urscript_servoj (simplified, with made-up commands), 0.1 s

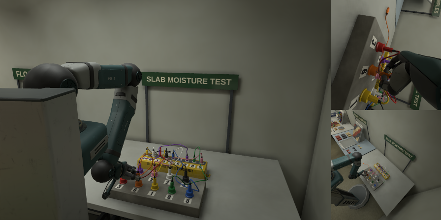R joints 17 84 133 -102 -67, 392 -128 90, 43 -71 -56, 86 50 3, 2, tips 17 33 108, 19 55 111, 6 46 62. Torso joints 888. Base. Camera -420 -315 597, 96 9 -25, 9 -100 0
servoj([0.2989, 1.4654, 2.3290, -1.7792, -1.1654])
rq_move(249)
set_thumb([0.017, 0.033, 0.108])
set_index([0.019, 0.055, 0.111])
set_middle([0.006, 0.046, 0.062])
set_torso([0.888])
set_base([0.000, 0.000, 0.0000])

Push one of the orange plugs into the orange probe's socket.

servoj([0.2973, 1.4795, 2.3138, -1.7775, -1.1667])
rq_move(255)
set_thumb([0.019, 0.051, 0.097])
set_index([0.023, 0.035, 0.096])
set_middle([0.006, 0.046, 0.063])
set_base([0.000, 0.000, 0.0001])
